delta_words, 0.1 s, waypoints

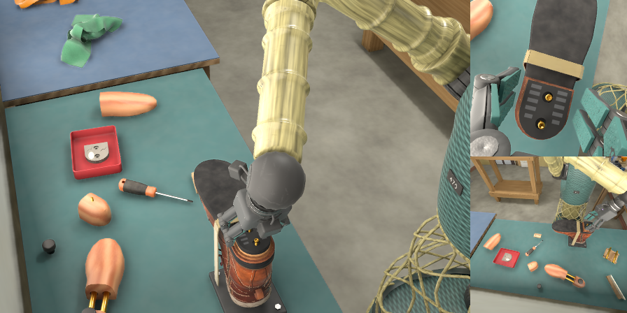R 26 840 728, -14 90 40, 94 -1 34, 80. Camera 1078, 0 68 74, 100 0 0

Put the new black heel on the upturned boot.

R right 0 tipaway 0 close 1
